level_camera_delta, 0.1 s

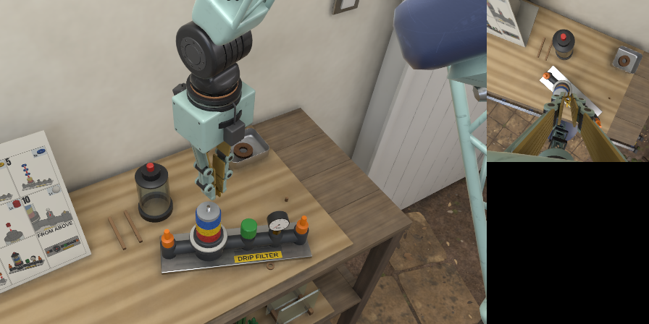R -21 737 616, 0 100 2, 72 -2 70, 16. Base. Camera 1805, 4 73 68, 100 -5 0

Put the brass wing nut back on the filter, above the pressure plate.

R490499483497500501484 B500500500
